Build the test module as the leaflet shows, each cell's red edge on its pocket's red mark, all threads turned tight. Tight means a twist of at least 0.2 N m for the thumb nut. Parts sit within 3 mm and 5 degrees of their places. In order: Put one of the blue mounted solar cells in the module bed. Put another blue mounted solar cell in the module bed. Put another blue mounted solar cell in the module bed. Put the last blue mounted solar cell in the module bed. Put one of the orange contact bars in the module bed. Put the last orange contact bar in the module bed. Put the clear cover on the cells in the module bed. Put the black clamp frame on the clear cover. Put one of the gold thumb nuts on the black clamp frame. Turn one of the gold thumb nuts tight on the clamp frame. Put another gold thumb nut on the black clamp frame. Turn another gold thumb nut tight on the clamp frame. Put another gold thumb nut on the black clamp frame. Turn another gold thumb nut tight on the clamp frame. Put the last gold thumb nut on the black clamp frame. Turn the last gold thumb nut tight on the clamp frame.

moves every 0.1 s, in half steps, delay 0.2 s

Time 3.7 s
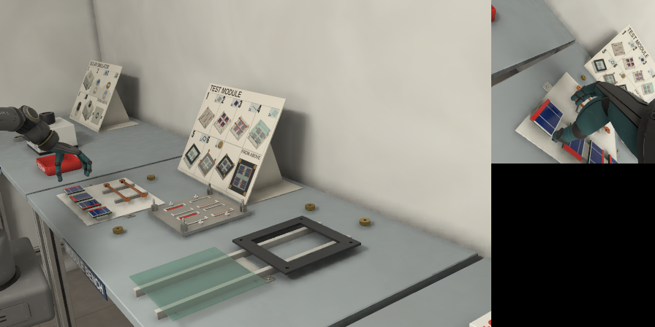C517 R362621648500600500587500549064t513501605i518578605m503577605e328557556

hold
R501498498
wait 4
R504496498
hold
hold
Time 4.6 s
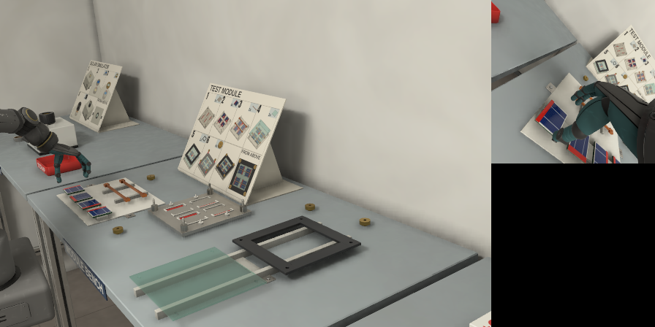C517 R362621648500600500587500550064t513501605i518578605m503577605e328559557

hold
hold
R502512497
R502526494
R502542494
R501546496
